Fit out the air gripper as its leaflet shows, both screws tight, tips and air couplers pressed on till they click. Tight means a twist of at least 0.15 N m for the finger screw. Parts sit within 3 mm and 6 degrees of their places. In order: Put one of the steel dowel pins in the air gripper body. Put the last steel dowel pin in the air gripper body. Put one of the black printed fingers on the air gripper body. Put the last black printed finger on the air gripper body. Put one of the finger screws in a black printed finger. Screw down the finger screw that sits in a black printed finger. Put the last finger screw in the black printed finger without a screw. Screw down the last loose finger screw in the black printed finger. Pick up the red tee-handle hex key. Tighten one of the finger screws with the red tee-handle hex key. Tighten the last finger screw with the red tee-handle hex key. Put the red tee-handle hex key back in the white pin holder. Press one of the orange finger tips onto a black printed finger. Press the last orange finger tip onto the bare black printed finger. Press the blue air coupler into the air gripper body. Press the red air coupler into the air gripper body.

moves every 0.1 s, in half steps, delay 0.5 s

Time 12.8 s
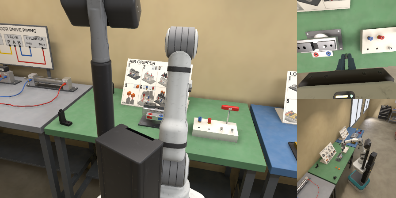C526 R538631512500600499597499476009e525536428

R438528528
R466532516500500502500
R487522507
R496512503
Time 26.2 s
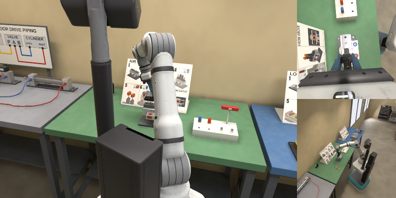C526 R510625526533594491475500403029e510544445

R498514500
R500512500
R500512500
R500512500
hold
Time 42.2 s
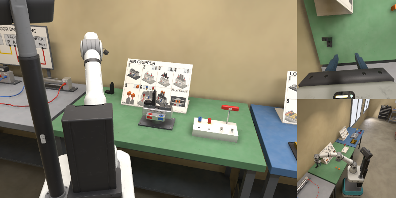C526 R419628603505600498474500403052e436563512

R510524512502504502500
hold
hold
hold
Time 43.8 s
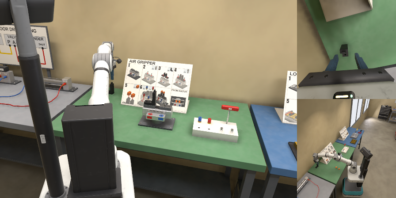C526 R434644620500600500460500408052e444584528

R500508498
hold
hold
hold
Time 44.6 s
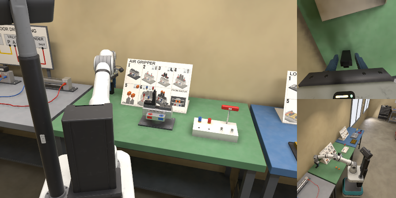C526 R437659621500600500460500408052e445587530

R500500500500500500460
hold
hold
hold
hold
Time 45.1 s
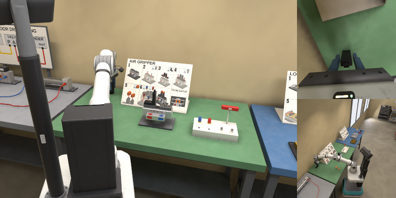C526 R437658621500600500460500408037e445587530

R500478492500494500500
R503456481500486500500
R506432456500474500500
R510426435500462500500
R517422419500454500500
R522426412498448500500
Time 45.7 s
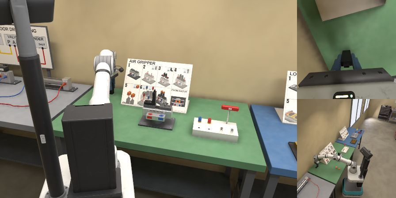C526 R437658621500600500460500408029e445587530

R528430411498442500500
R530432411498440500500
R534432412498436500500
R538434411498434498500
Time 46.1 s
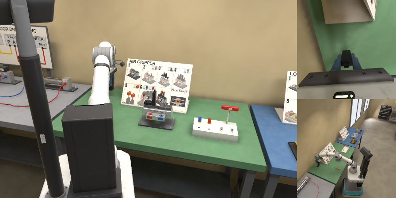C526 R438646612500600501481501402029e446574522

R543436413498430498500
R547436414498428500500
R551438415498426500500
R556440418498426500500
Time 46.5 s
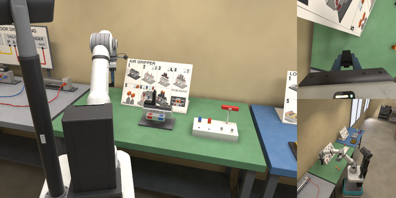C526 R444632594499600501521501402029e449555505

R560442420500426498500
R563444421498424498500
R569446422498424500500
R571450424498424500500
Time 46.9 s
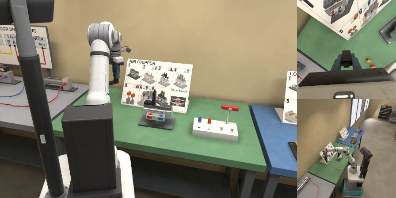C526 R453619576499600500565501424029e452543488

R578452426500424500500
R580456428498424498500
R587462433498426498500
R591470434498428498500
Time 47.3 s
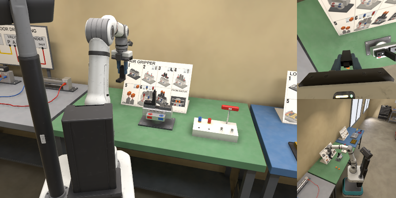C526 R465608560500600500594500467029e455536471

R596480437500428498500
R599492441500430498500
R600510449498434500500
R599530455498438500500
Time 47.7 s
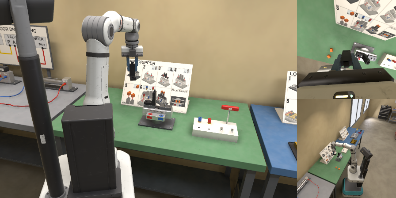C526 R481599545499600500598501520029e456533457

R591556465498440498500
R576576473500442498500
R554592484500448498500
R537596491500456498500
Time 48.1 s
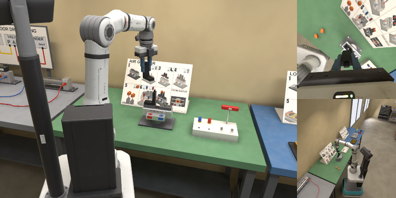C526 R500596533500600500577500564029e457532451

R520580496500466498500
R508558499500476500500
R502530500
R502512500
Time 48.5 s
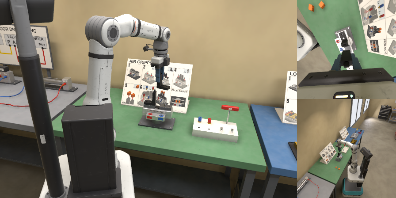C526 R516608526500600500545500590029e461532453

hold
hold
hold
hold
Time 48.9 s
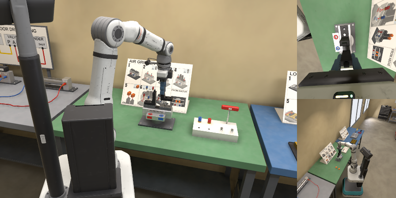C526 R520623525500600500524500597029e465533457

hold
R494508501
R490516500
R492518500
R498512500
R500510500
R500510500
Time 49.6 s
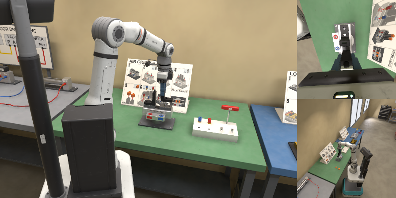C526 R520623525500600500524500597029e466533457

R500512498
R500512500
hold
hold
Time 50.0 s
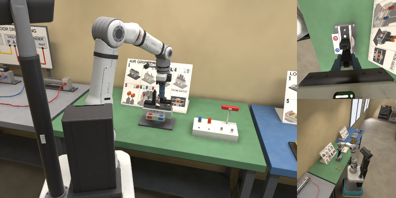C526 R519627525500600500524500597029e466533457

hold
R500504500
R500510500
R500510500
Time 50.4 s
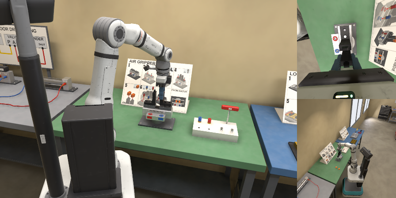C526 R519629525500600500524500597029e466534458

R500508500
hold
hold
R500500500500500500514
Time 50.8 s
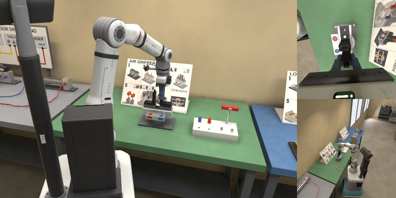C526 R519630525500600500524500597029e466534458

hold
hold
hold
hold
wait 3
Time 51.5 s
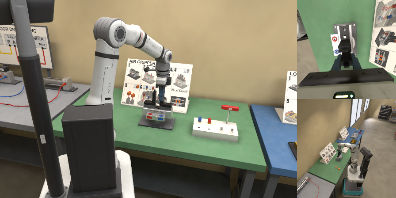C526 R519631525500600500524500597029e467534459

hold
hold
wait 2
R500478500
R500454500
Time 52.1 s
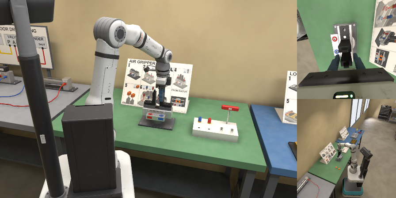C526 R519631525500600500524500597043e467534459

R502430498
R507426495500502500482
R528442489500510500500
R551466480500520500500
R576492470500530500500
R591508463500536500500
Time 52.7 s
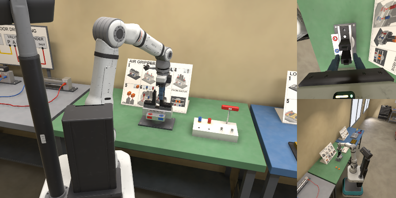C526 R519627525500600500524500597043e466533458

R598520459500544500500
R600526459500548500500
R600530459498552500500
R600532459498556498500
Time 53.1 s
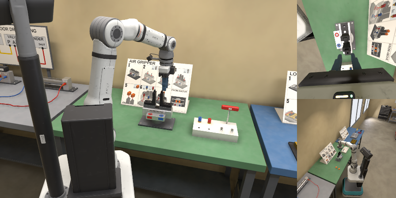C526 R524615523500600500530500595025e465533455

R601536461500558498500
R599538461500558498500
R598540459500558498500
R598542459500556498500
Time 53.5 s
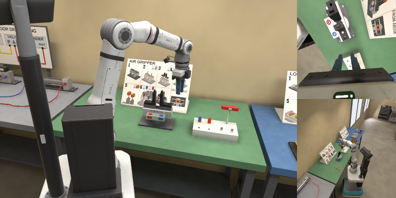C526 R543618515500600500557500582025e474535458

R596544460500556498500
R595546462500554498500
R593548464500552498500
R591550463500548500500
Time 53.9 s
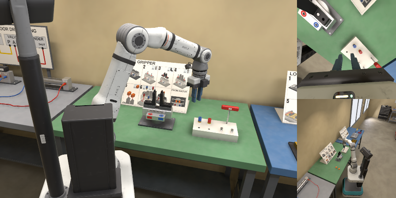C526 R563625507499600500584501554025e488540461

R587556463500544500500
R578558469500538498500
R555552479500528498500
R532540488500518498500
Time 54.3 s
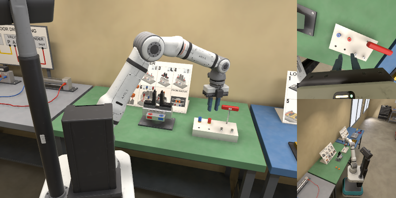C526 R583634499500600500599500517025e503548463

R515524493
hold
hold
R500500500500500500500
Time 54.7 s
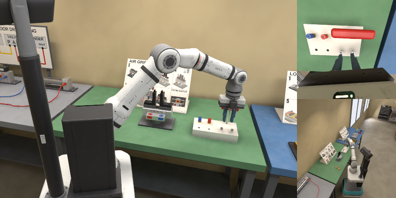C526 R601645492499600500599501485025e518559463

R500500500
hold
hold
hold
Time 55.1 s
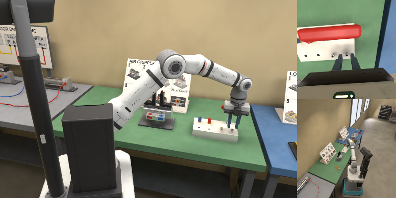C526 R605651491500600500597500477025e522563463

R500508500
R500516498500502500500
R502522498
R502518498
R500512500
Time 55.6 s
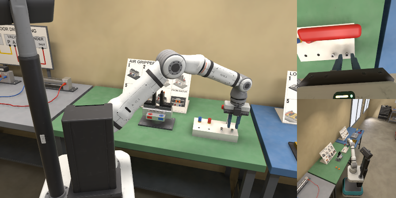C526 R605651491500600500597500477025e522563463

hold
hold
R500498500500500500474
hold
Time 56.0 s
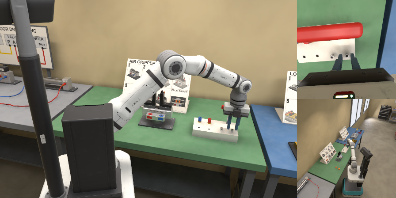C526 R605653490500600500597500476025e523564463

hold
hold
hold
hold
hold
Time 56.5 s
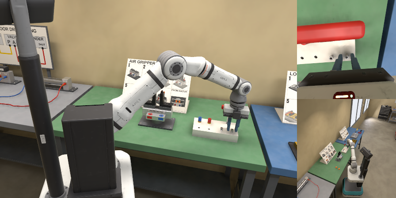C526 R605655490500600500597500476025e523564463

hold
R500482500
R496464501500498500500
R481446508500482500500
R461442518500464500500
R438440528500446500500
